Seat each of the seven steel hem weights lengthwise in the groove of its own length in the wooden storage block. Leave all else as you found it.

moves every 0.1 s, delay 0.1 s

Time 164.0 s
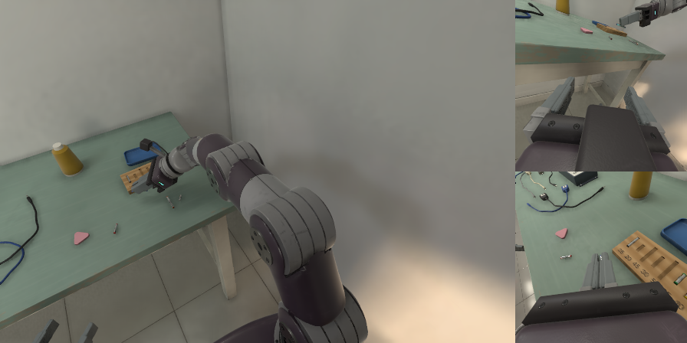C546 R410655382417556498498500600005e491588333 L393681297511514598599487491094e376605241

R497498516501519500500
R497498516501519500500
R497498516501519500500
R497500515500519500500
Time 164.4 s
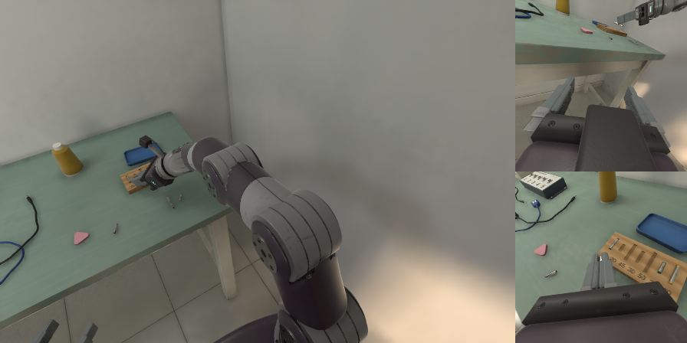C546 R409655388419556518521500598005e491586330 L393681297511514598599487491094e376605241

R497499516500519500500
R496500516501519500500
R496500516501519500500
R497501515500519500500
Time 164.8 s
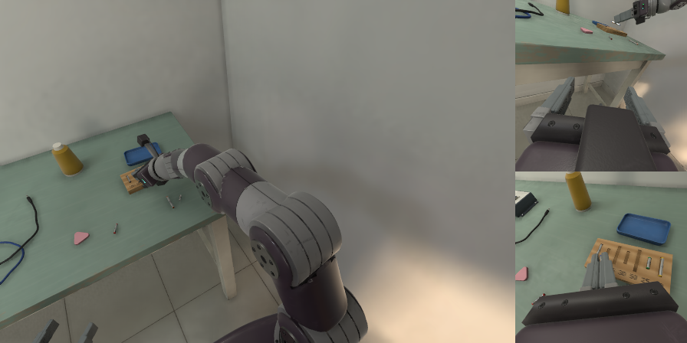C546 R407656395427556539547500588005e488587327 L393681297511514598599487491094e376605241

R497501516500519500500
R497502516501519500500
R496502516501519500500
R497504514501517500500
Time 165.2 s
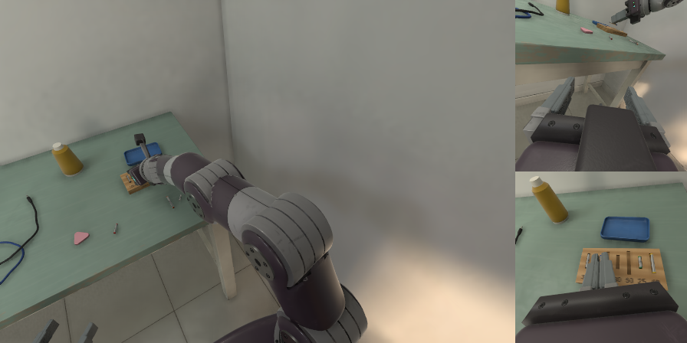C546 R406657402440557557569500572005e484591325 L393681297511514598599487491094e376605241

R498506511501514500500
R499506506501509500500
R500502502500504500500
hold
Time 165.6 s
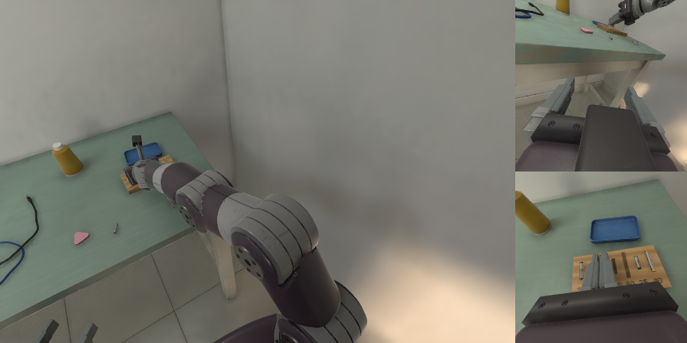C546 R405659406451556567581500559005e479597324 L393682297511514598599487491094e376605241

hold
hold
hold
R500502501
R500504501
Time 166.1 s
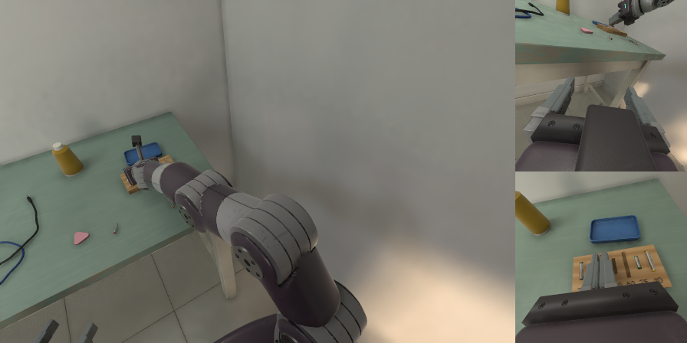C546 R405659406451557567581500559005e479597324 L393681297511514598599487491094e376605241

R501504501
R501503500500500501500
hold
hold
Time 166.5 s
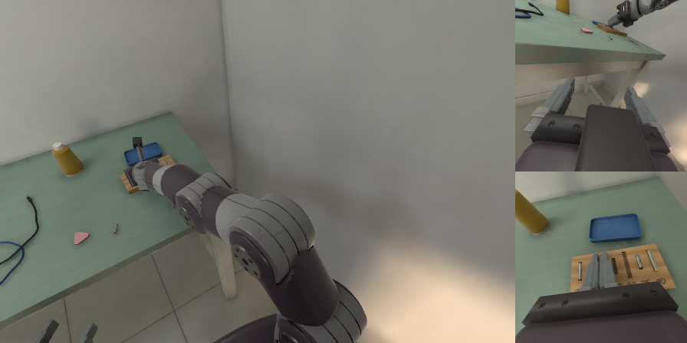C546 R404661406451556567581500559005e479599324 L393681297511514598599487491094e376605241

R502499499
R502499498
R502500498
R502501499
hold
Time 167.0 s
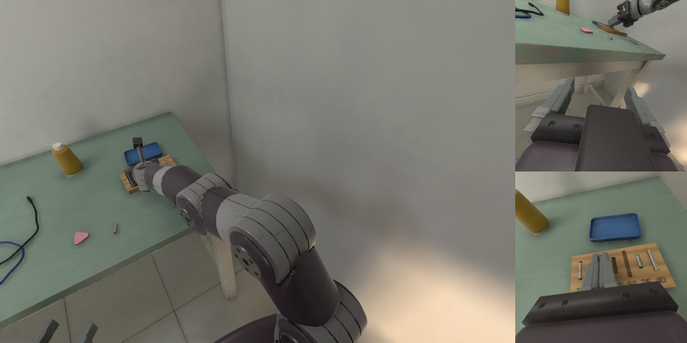C546 R405661406451556566581500559005e479599324 L393681297511514598599487491094e376605241

hold
R501500500500500499510
R501500500500500499508
hold
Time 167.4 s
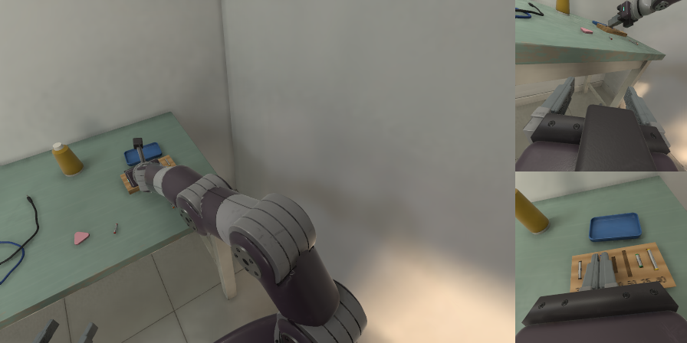C546 R405661406451556567581500559005e479600324 L393681297511514598599487491094e376605241

hold
hold
hold
R506495496500502500500
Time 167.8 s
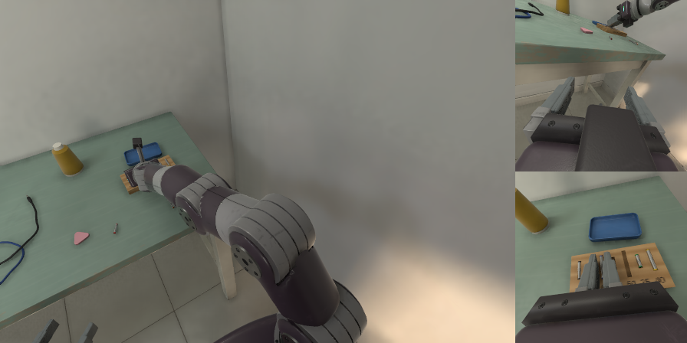C546 R405661406451557567581500559013e479599324 L393681297511514598599487491094e376605241

R513487491500506500500
R522482483500511501500
R532485474500516500500
R539491469500519500500
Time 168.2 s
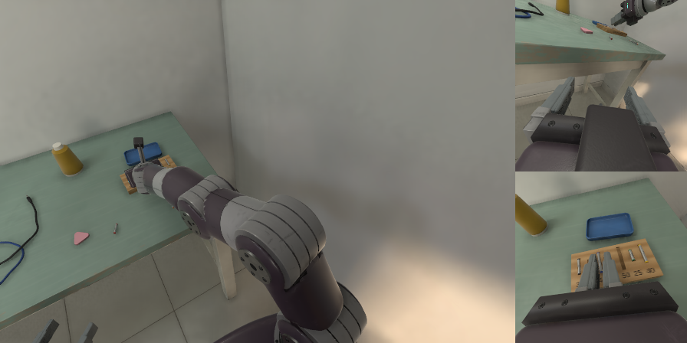C546 R409658402457556570585500552013e482596319 L393682297511514598599487491094e376605241

R541496468500520500500
R541500469500521499500
R542503468500521499500
R540505469500520499500
